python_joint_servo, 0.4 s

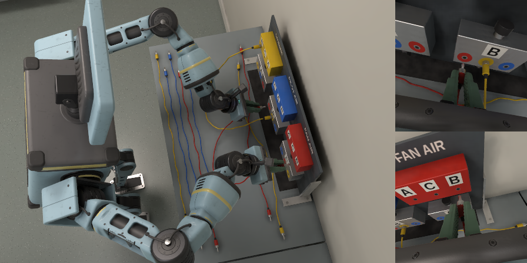R joints 141 41 -122 103 52 -51 -97, 662 -229 244, 81 0 -59, -1 -100 -1, 11. L joints 123 11 -121 89 41 -59 -76, 662 43 108, 80 0 -60, 0 -100 0, 11. Torso joints 444. Base. Camera 375 -564 1553, 3 36 -93, 98 -18 -3
right.servo_j([2.461, 0.714, -2.137, 1.803, 0.911, -0.894, -1.699])
right.gripper.move(0.011)
left.servo_j([2.139, 0.200, -2.114, 1.549, 0.707, -1.036, -1.326])
left.gripper.move(0.011)
torso.move(0.444)
base.move(0.000, 0.000, 0.000)

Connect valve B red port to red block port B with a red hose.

right.servo_j([2.452, 0.693, -2.135, 1.737, 0.972, -0.852, -1.770])
right.gripper.move(0.000)
left.servo_j([2.126, 0.187, -2.114, 1.511, 0.690, -1.029, -1.322])
left.gripper.move(0.000)
